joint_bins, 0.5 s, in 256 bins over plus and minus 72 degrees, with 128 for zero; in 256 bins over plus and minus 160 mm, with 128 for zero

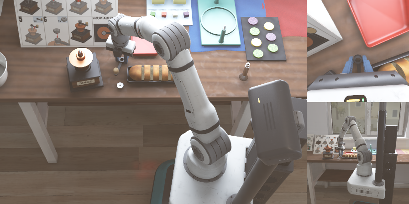R joints 44 34 98 0 48 -125, 456 -386 14, 0 0 -100, -99 16 0, 28. Torso joints 355. Base. Camera 185 652 1533, 6 -49 -87, -99 -16 2

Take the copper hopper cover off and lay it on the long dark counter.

128 127 128 128 130 128 106 128 128 128 128
